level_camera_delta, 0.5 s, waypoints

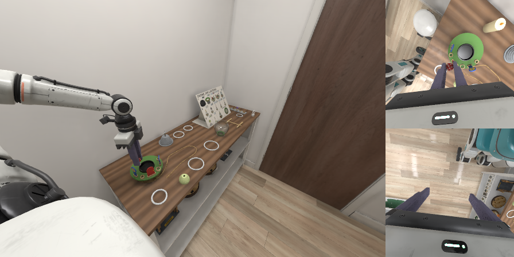R 378 214 -113, 0 100 0, -77 0 64, 128. L -242 419 408, 0 100 0, 0 0 100, 22. Base. Head 40 32. Camera 590, 0 53 85, 100 0 0

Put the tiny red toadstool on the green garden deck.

R500500500 L492529508500500500478 E500500
